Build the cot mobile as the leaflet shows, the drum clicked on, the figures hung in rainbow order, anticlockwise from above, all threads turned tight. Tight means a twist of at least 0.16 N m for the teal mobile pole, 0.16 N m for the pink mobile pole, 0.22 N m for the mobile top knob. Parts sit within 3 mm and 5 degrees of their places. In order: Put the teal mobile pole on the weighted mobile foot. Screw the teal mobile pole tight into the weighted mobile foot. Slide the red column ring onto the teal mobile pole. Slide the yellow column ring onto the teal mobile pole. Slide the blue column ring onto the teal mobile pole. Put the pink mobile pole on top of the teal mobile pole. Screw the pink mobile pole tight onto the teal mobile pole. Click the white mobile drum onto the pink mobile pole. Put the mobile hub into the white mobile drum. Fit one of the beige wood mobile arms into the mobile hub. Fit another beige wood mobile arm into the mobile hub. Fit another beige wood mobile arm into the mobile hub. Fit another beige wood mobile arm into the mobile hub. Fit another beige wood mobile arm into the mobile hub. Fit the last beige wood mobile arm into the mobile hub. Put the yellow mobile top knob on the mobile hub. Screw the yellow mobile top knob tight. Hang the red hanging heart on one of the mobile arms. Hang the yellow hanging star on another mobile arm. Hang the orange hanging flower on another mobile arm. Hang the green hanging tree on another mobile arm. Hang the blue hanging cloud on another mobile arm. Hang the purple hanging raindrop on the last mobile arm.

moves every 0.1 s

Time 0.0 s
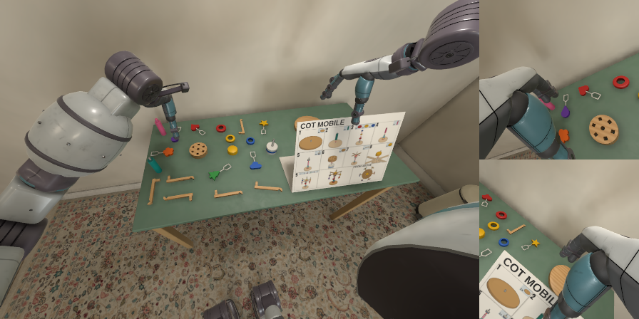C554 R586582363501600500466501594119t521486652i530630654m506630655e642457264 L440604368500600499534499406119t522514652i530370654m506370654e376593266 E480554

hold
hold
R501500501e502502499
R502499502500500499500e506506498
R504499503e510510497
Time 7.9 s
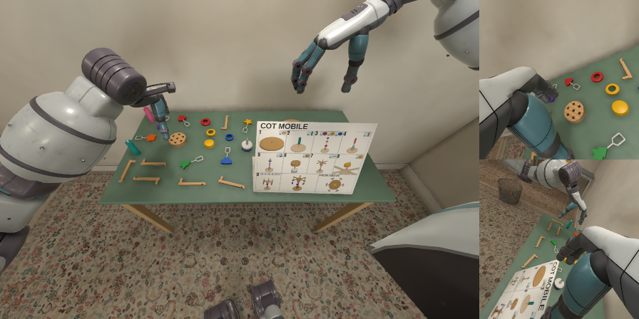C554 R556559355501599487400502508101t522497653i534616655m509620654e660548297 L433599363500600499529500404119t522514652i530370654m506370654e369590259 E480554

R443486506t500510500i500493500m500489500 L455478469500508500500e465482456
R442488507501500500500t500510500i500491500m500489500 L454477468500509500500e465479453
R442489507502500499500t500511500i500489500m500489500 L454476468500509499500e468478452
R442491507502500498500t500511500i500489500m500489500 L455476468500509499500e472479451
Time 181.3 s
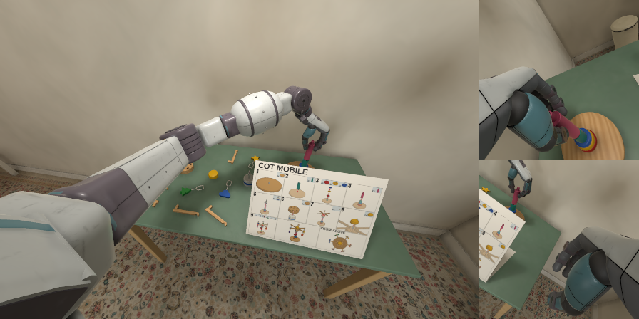C542 R650573281500600500512500599038t521529653i534587654m509587654e652547146 L585615400500600500400500498019t521462653i534423655m509423654e459578356 E530542

L500503498500538500500
L500503498499522500500
hold
hold
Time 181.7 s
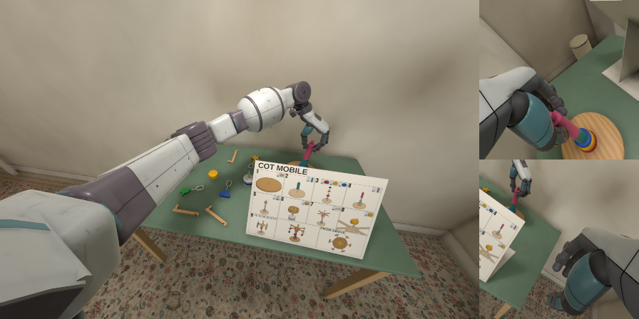C542 R650573281500600500512500599038t521529653i534587654m509587654e651547146 L585615400500600500405500531019t521462653i533423654m509423654e467576355 E530542

L499502498500501500500
hold
hold
L500503499500503501500
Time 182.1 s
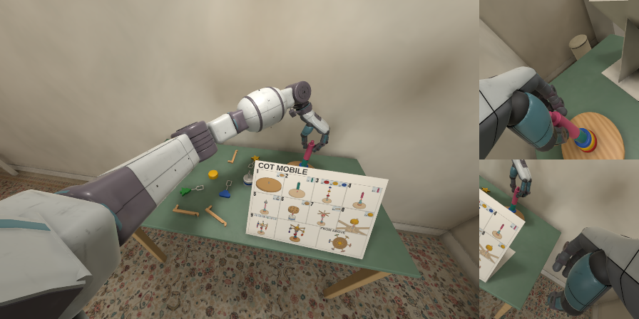C542 R650573281500600500512500599038t521529653i534587654m509587654e651547146 L585615400500600500405500532019t521462653i533423654m509423654e467576355 E530542

L501503500500508501500
L501503501500523501500
L500503501499537501500t501492498i499505499m500503499
L501504500499544501500t500498500i500502500m500501500
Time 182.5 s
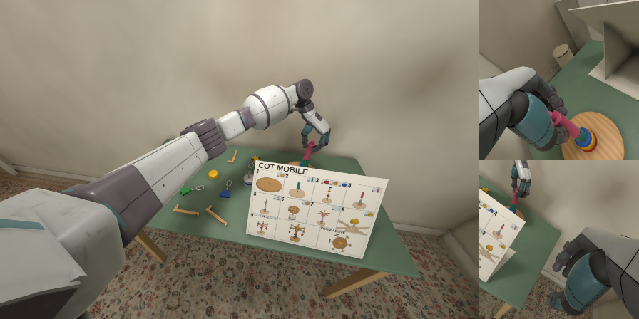C542 R650573281500600500512500599038t521529653i534587654m509587654e652548146 L585615400500600500418500557019t522462653i533423655m509423654e478573354 E530542

L501504500500543501500t499500500i500500499m500499500
L501503500500520501500t499501500i500500499
L500501499500489501500t500501500i500499500m500499500e481506506
L498500500500466501500m500498500
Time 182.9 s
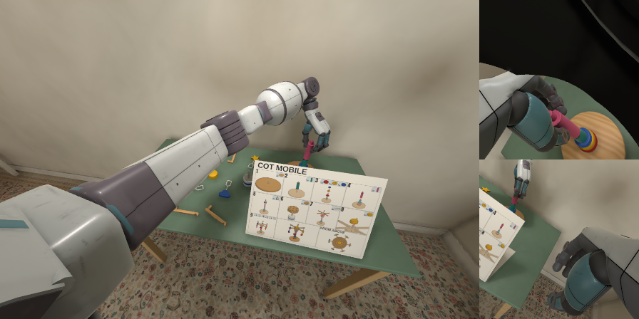C542 R650573281500600500512500599038t521529653i534587654m509587654e650547146 L585616400499600500436500577023t521465654i534421654m509422654e488567352 E530542

L496499500500457500500t500502499i500497500m500497500
L499498500500454498500t500505499i500494500m500494500
L500499499500454498500t500504500i500494500m500495500
L501500498500455498500m500496500
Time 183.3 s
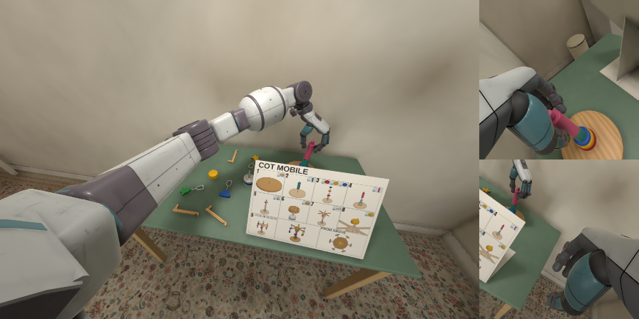C542 R650572281500600500512500599038t521529653i534587654m509587654e652547146 L585616400499600500406499533030t521468653i534417655m509417654e466576355 E530542

L501500498500456498500t500497500i500503500m500503500e467524495
L501500498501455498500t500494500i500505500e486539487
L500500499501454499500i500505500m500504500e497540484
L501500500501453499500t500496500i500505500m500504500
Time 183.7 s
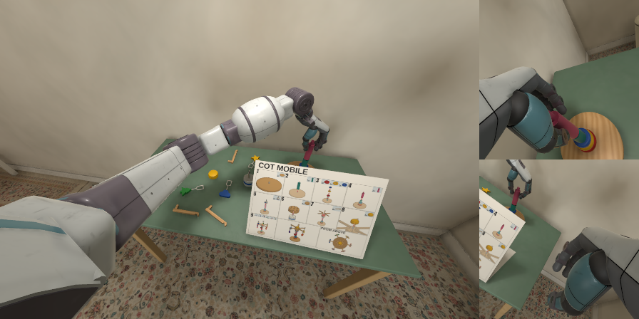C542 R650573281500600500512500599038t521529653i534587654m509587654e652547146 L585616399499600499407499464025t521464653i534419655m509419654e459588352 E530542

L501499501501452500500t500499500i500501500m500501500
L501499499501462500500t501495499i499503499m500502499
L501499499501480500500t501490497i499504498m500503498
L501500500501494500500t501489497i499505498m500504498
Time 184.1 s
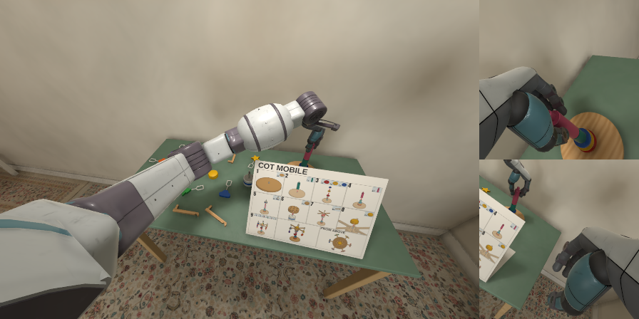C542 R650573281500600500512500599038t521529653i534587654m509587654e651547146 L585616399500600499434500425021t521463653i534421654m509421654e461593350 E530542

L500500501i499505499m500505499
hold
L500499501501503500500
L500500501500518501500
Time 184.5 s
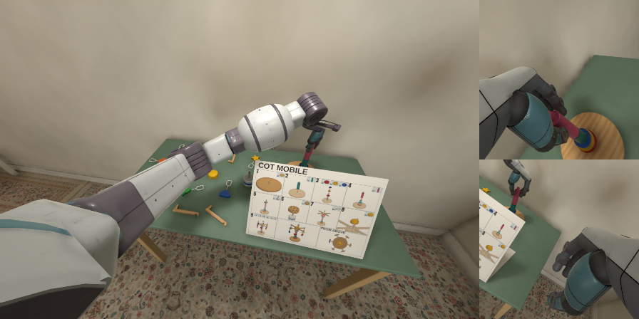C542 R650573281500600500512500599038t521529653i534587654m509587654e651547146 L585616399500600500435500424020t521462653i533423654m509422654e461593349 E530542

L500500501500536501500i500504499
L499500501500545500500
L499500501500545499500e498486507
L500501501499545500500
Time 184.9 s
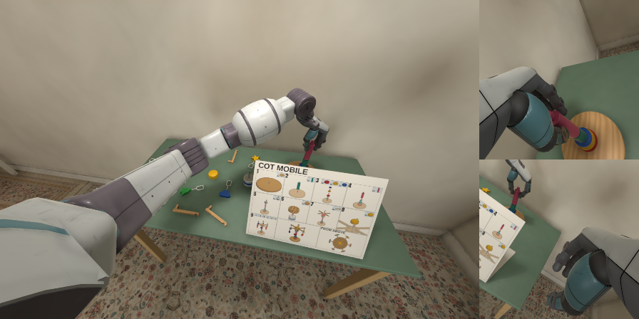C542 R650573281500600500512500599038t521529653i534587654m509587654e651547146 L585616399499600501408500461019t522462653i534422654m509422654e459589352 E530542

L500501501499545500500e518482506
L500500501499544500500
L500501501499546500500
L500501501499548501500
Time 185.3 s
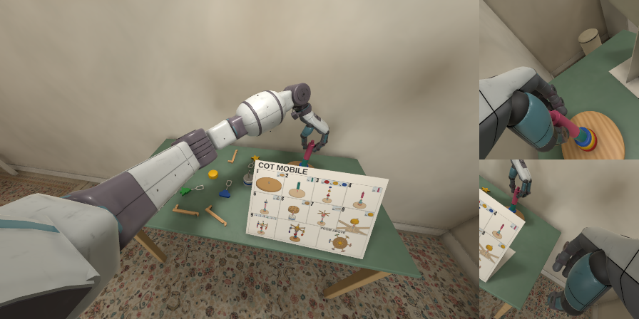C542 R650572281500600500512500599038t521529653i534587654m509587654e651547146 L585616400500600501404500530019t522462653i534422654m509422654e468582353 E530542

L501501501499548501500t500495499i499502499m500502499
L501501501500545501500t500501500i500501500m500501500
L501501500500541501500i500499500m500499500
L500501500500516501500
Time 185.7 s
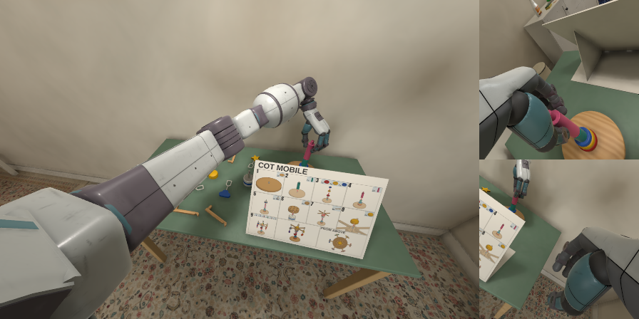C542 R650572281500600499512501599038t521529653i534587654m509587654e651548146 L585616400501600500440501580021t522463653i534421655m509422654e491569351 E530542

L500500499500485502500t500501500i500499500m500498500
L497500500500464501500m500498500e447530510
L497499499500456500500t500504500i500495500m500495500
L498499499500452499500i500496500m500496500
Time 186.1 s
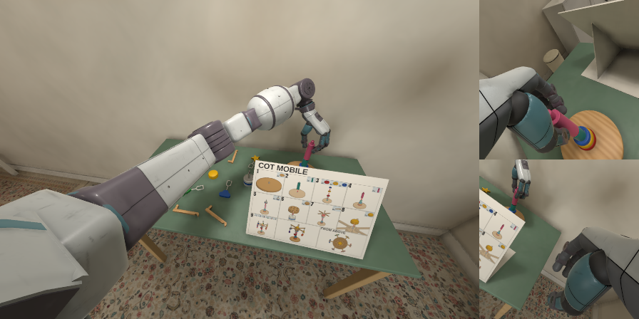C542 R650573281500600500512500599038t521529653i534587654m509587654e652547146 L585616400499600501416499554026t522465653i534418655m509418654e478576353 E530542

L501500498500451498500t500503500e451535498
L502499498500452498500t499500500e469545488
L501500498500452498500t499496500i500504500m500503500e483545483
L501500499500452499500i500505500m500504500
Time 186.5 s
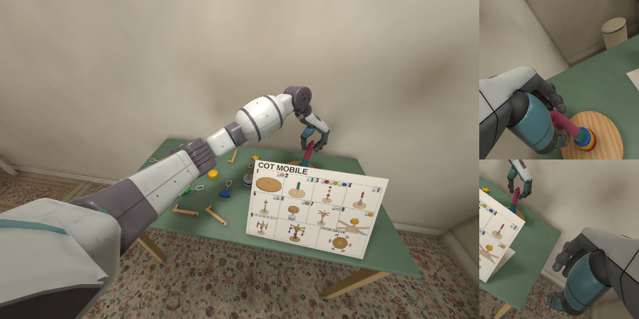C542 R650573281500600500512500599038t521529653i534587654m509587654e651547146 L585616399499600499401499489030t521467653i534417655m509416654e464592349 E530542

L501498500501451499500t500496500i500505500m500504500
L501500499501451499500t500497500i500504500m500504500
L501501499501455499500i499502500m500501500
L502500500501471500500t501494499i499503499m500502499
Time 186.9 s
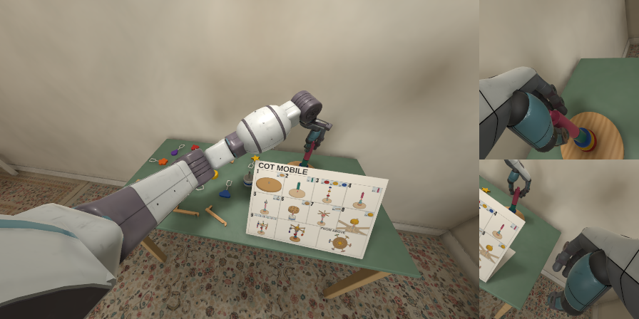C542 R650573281500600500512500599038t521529653i534587654m509587654e651547146 L585616400500600499428500430022t521463653i534421655m509421654e464599346 E530542

Lt502490497i499505498m500503498
L500500500
Lt502488497i499505499m500504499
hold
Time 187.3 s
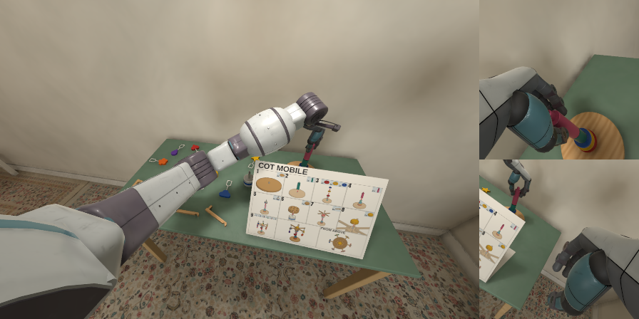C542 R650573281500600500512500599038t521529653i534587654m509587654e651547146 L585616399500600500436500423020t521462653i534422654m509422653e465599345 E530542

L500500500500512500500
L500500500500531500500
L499500501500544500500
L499500501500548500500
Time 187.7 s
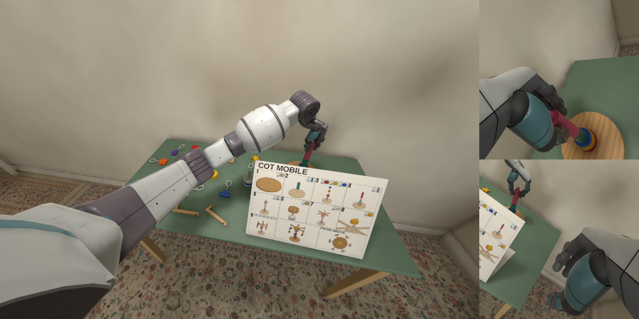C542 R650573281500600500512500599038t521529653i534587654m509587654e651547146 L585616399500600500413500450019t521462653i534422655m509422654e462597347 E530542

L499500501499548500500
L500500501499548500500e515476510
L500500501499548500500
L500500501499549500500
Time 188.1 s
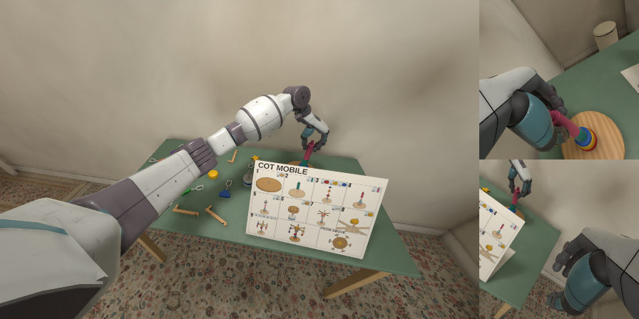C542 R650573281500600500512500599038t521529653i534587654m509587654e651547146 L585616400500600501401500514019t522462653i534422655m509422654e467588351 E530542

L500501501499550501500t500491498
L501501500500548501500t500496499i500503499m500502499
L501501500500545501500t500501500i500501500m500501500
L500501500500539501500i500499500m500499500
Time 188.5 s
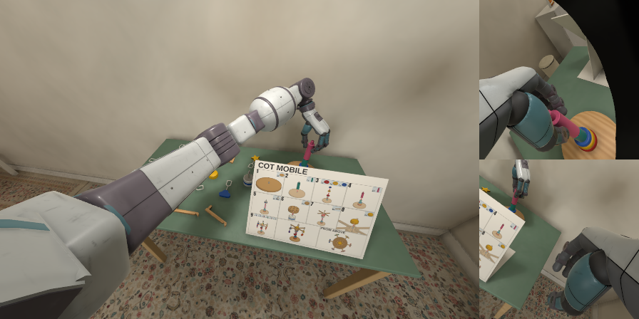C542 R650573281500600499512501599038t521529653i534587654m509587654e651548146 L585616400501600500431501572020t522462653i534422655m509422654e487575350 E530542

L500500500500512502500t500501500
L500500500500482502500i500499500m500498500
L497500500500463501500t500501500i500498500m500498500e448536508
L497500500500455500500t500504500i500494500m500495500
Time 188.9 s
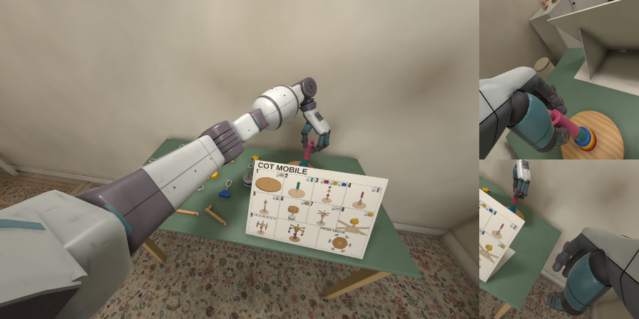C542 R650573281500600500512500599038t521529653i534587654m509587654e651547146 L585616400499600500425499566024t522464653i534419655m509420654e485576351 E530542

L499500498500451499500t500505500i499493499e447542499
L501500497500450498500m500496500e465553486
L502500497500449498500t500498500i500501500m500500501e482558476
L501500499500449499500t500495500i500506500m500503500e489549476
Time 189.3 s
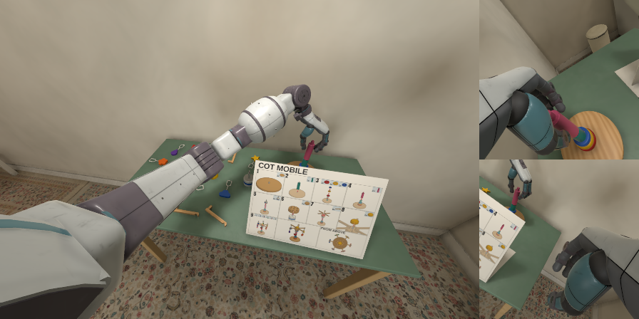C542 R650573281500600500512500599038t521529653i534587654m509587654e651547146 L585616400499600500400499504033t522468653i533413654m509415654e470595347 E530542

L500499500501449499500i500509500m500504500
L500499500501449499500t499496500i500505500m500505500
L501499499501448499500i500504500m500504500
L502499499501458499500t500501500i500501500m500499500
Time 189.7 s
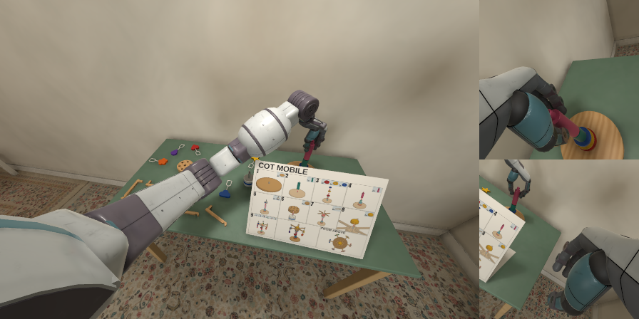C542 R650572281500600500512500599038t521529653i534587654m509587654e652547146 L585616400500600499422499438022t521463653i534420655m509420654e470606340 E530542

L502499499501477500500t501497499i500502499m500500499
Lt501491498i499504499m500502499
Lt501490497i499505498m500504498
hold
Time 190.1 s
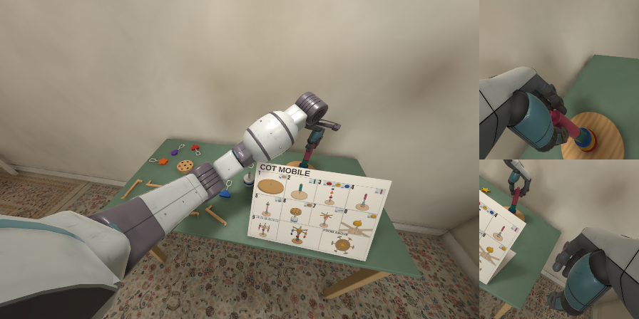C542 R650573281500600500512500599038t521529653i534587654m509587654e651547146 L585615399500600500436500423020t521462653i533421654m509421653e472607339 E530542

L500502500501503500500t501491497i499506498m499504499
L500502500500521500500t501493498i500505499m500502500
L500502500500541501500t501494499m500501500
L499501501500551500500m500502500
